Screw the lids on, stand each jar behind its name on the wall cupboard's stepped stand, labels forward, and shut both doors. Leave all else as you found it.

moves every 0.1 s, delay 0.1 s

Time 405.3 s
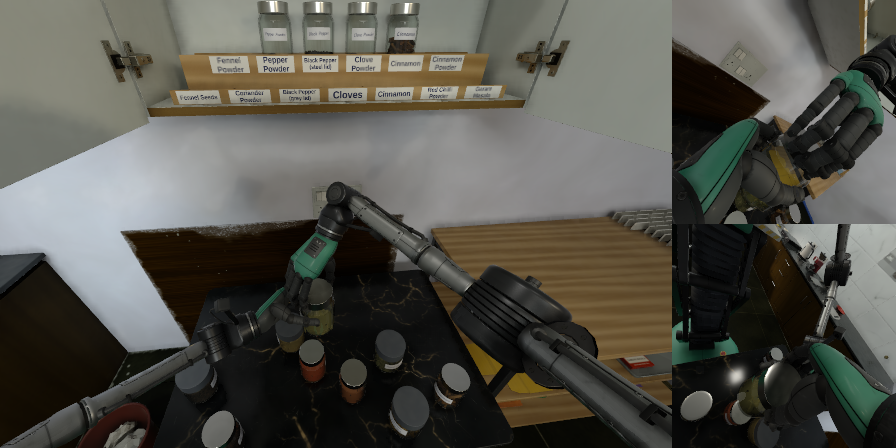C536 R491617346499600500432500426066t515506626i521587626m504587625r487582622l472584609e554570300 L492627346599507491491500400076t516497625i520403627m504409626r488409621l472407608e403591261 E500536

B500491416
Rt502538494 B499491419
B499492423
B499492426
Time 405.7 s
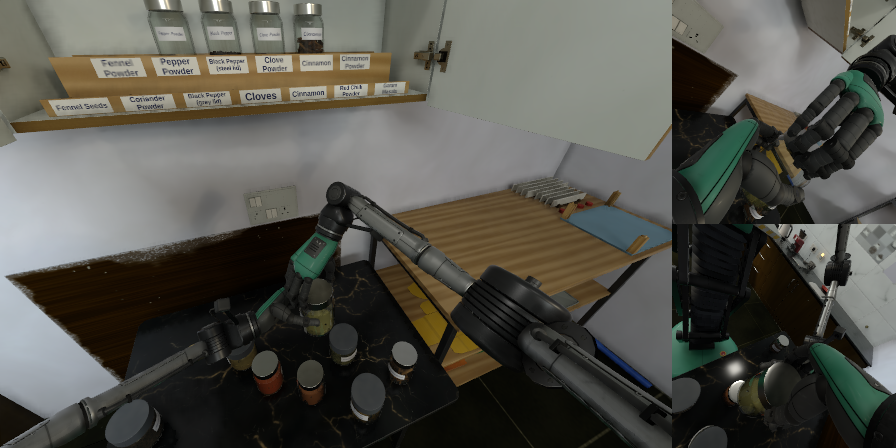C536 R491617346499600500432500426066t515506626i521587626m504587625r487582622l472584609e554570300 L493627346599507491491500400076t516497625i520403627m504409626r488409621l472407608e403591261 E500536

B500492431
B500493436
B500494442
B500495447
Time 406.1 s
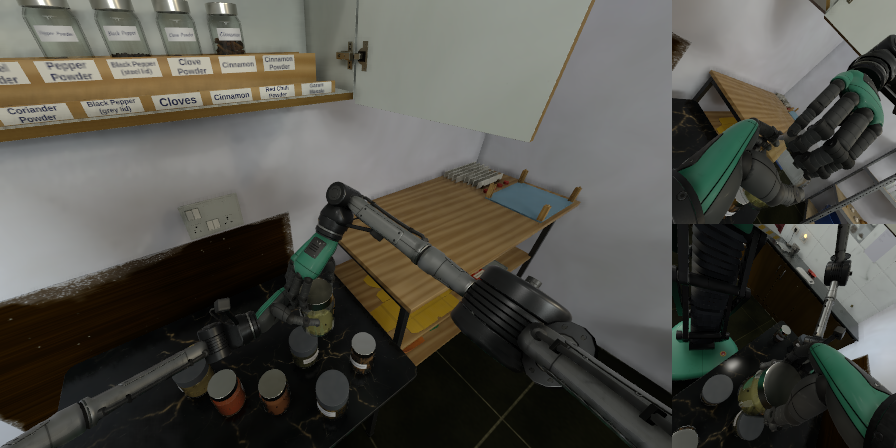C536 R491616346499600500432500426066t515506626i521587626m504587625r487582622l472584609e554570300 L492627346599507491491500400076t516497625i520403627m504409626r488409621l472407608e402591261 E500535

B500495453
B500496460
B500496467
Lt501452491i500517502 B500497474
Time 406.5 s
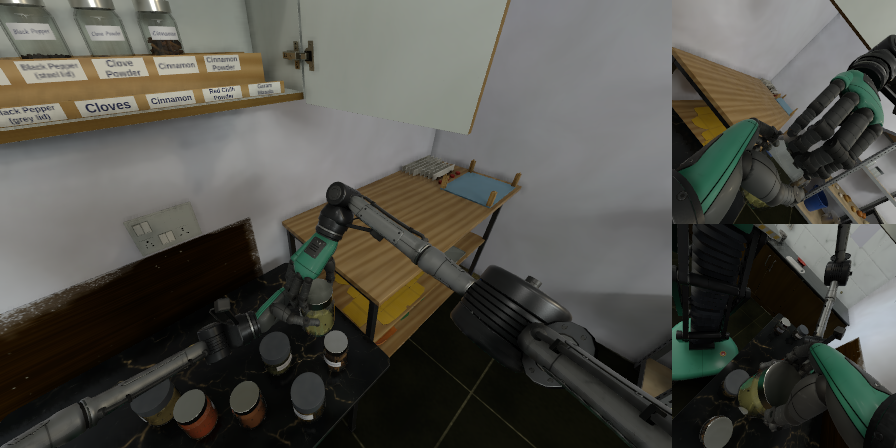C536 R491617346499600500432500426066t515506626i521587626m504587625r487582622l472584609e554570300 L492627346599507491491500400076t516497625i520403627m504409626r488409621l472407608e403591261 E500536

B500498481
B500499489
hold
hold
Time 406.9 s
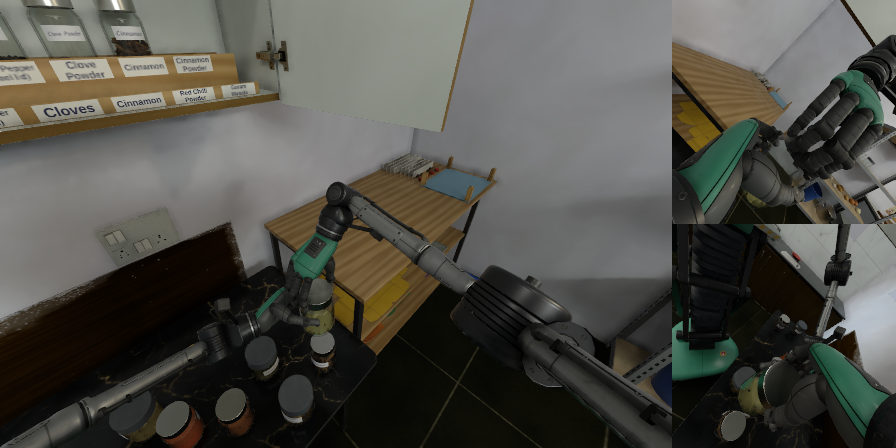C536 R491617346499600500432500426066t515506626i521587626m504587625r487582622l472584609e554570300 L492627346599507491491500400076t515497625i521403627m504409626r488408621l472407608e402591261 E500536

Rt501534496i499474497m501487498
Rt500516500i499488500m500494500
Rt500499500i500501500m499500500
Rm500501500r500501500l500501500
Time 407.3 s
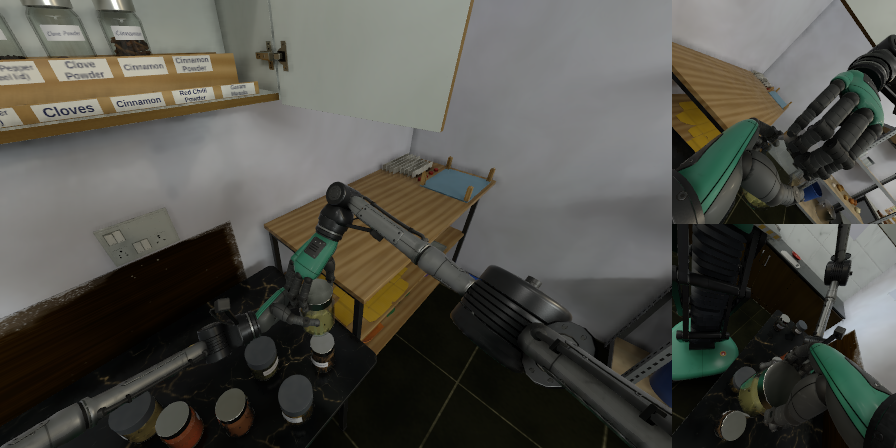C536 R491617346499600500432500426068t515506626i521588626m504588626r487582622l472584609e554570300 L492627346599507491491500400076t515497625i521403627m504409626r488408621l472407608e403591261 E500536

R500498500t500499500i500501500m500501500r500502500l500502500
R500497499t500499501i500501500m500502500r500503500l500503500
R500492499t500497500i500503500m500503500r500505500l500504500 L500499500
R501485500499501500500t500491499i499510500m500510500r500511500l500509498e505493502 Lt504452491i500516502r500506501
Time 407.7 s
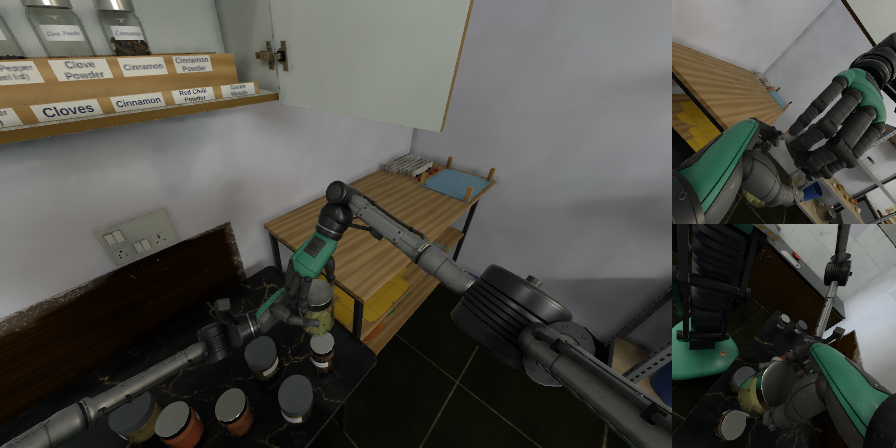C536 R491616346500600501432500426073t515502627i522591626m504590626r487584622l472587609e554570300 L492627346599507491491500400076t514497625i521403627m504409626r487408621l472407608e403591261 E500536

R503474501498506501500t500490498r500514500l500512496e511489506 L499498500
R505466501496511501500t500493499i500504500r500511500e519487505 L497496500501499499500m500514498r500508501
R508461501494518502500m500501500e525489504 L490490500502495499500
R510460502492525502500t500501500i500499500e529494500 L482483500503491498500
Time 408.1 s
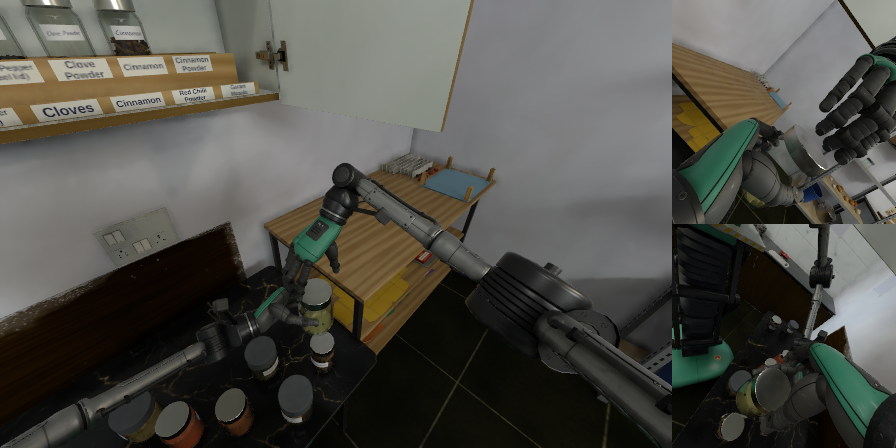C536 R492604346498600497425497434092t515493625i521600626m504600626r487599622l472599605e559566302 L492626346600506492492501400076t514497625i521403627m504409625r487408622l472407608e402591261 E500536

R512463502490531503500 L471473499505487496500
R512468501489534503500 L462465499507483495500
R511475501488535502500 L454458499509480495500
R510480500488536502500 L450454499509478495500
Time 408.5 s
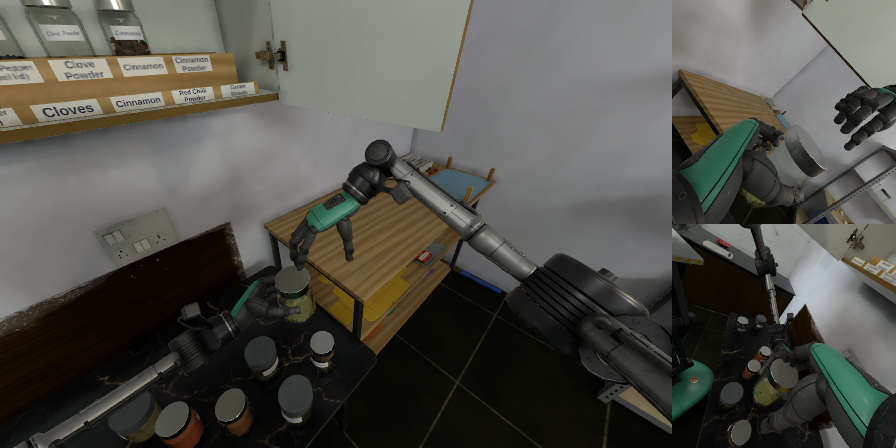C536 R497590347491598485404487474090t516494625i521599626m504599626r487600622l472599605e571566300 L478615347599501513513508401076t514497625i521403627m504409625r487409622l472407608e398592249 E500536

R508488499489536502500 L449453499508477495500t505452491i499516502r501507500
R507493498490536501500 L449453498508477495500
R505499497490536502500 L449453497507477495500
R504503495490536503500 L449453496507477495500
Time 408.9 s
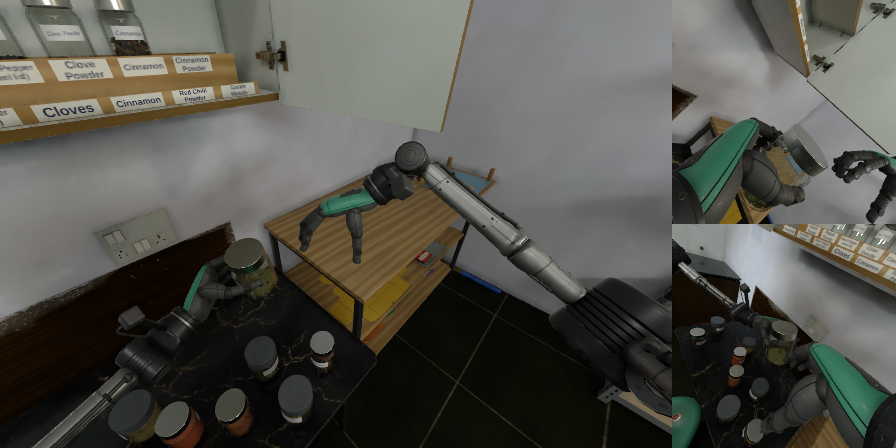C536 R499585346479595478405485527090t515494625i521599626m504599626r487600622l472599605e584570295 L456595348589492544545518412076t516498625i520403627m504409625r487409622l472407608e398595229 E500536

R503508493491536504500 L449452494506477496500
R503511492493536505500e524516474 L449452493506477496500
R504516491495536507500 L450452492505477496500
R506520490496535510500 L450452492505478496500
